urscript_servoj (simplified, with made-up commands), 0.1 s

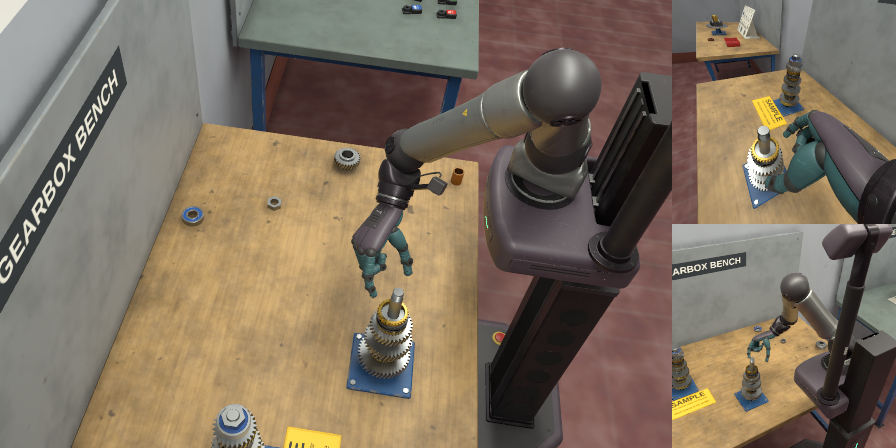R joints -65 40 -57 133 -78 -70 82, 329 237 245, -36 35 -86, 70 71 0, 46, tips 15 4 125, 15 86 126, 6 44 74, -10 41 66, -22 39 60. Torso joints 805. Base. Camera 389 967 1236, 4 -65 -76, -99 -14 6
servoj([-1.1385, 0.6968, -0.9963, 2.3137, -1.3534, -1.2245, 1.4235])
rq_move(132)
set_thumb([0.015, 0.004, 0.125])
set_index([0.015, 0.086, 0.126])
set_middle([0.006, 0.044, 0.074])
set_ring([-0.010, 0.041, 0.066])
set_little([-0.022, 0.039, 0.060])
set_torso([0.805])
set_base([0.000, 0.000, 0.0000])

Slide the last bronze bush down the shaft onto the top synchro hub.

servoj([-0.9273, 0.7639, -1.0196, 2.3400, -1.4661, -1.3883, 1.2494])
rq_move(142)
set_thumb([0.015, 0.007, 0.125])
set_index([0.015, 0.085, 0.126])
set_middle([0.006, 0.044, 0.075])
set_ring([-0.010, 0.040, 0.066])
set_little([-0.021, 0.039, 0.059])
